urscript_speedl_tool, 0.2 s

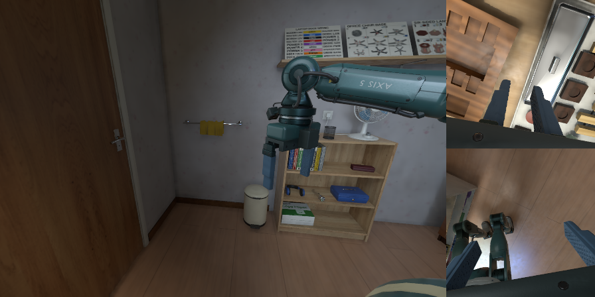R 146 172 343, 0 100 0, 87 0 50, 110. L -686 314 -185, 0 100 0, 9 0 100, 28. Base. Head -30 17. Camera 1287, 0 30 96, 100 0 0

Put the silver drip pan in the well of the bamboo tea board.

speedl(in_tool([0.000, 0.000, 0.000, 0.00, 0.00, 0.00]), a=5) # right
rq_move(0) # right
speedl(in_tool([0.000, 0.000, 0.000, 0.00, 0.00, 0.00]), a=5) # left
rq_move(190) # left
set_base([0.023, -0.008, -0.04])
set_head([0.00, 0.00])
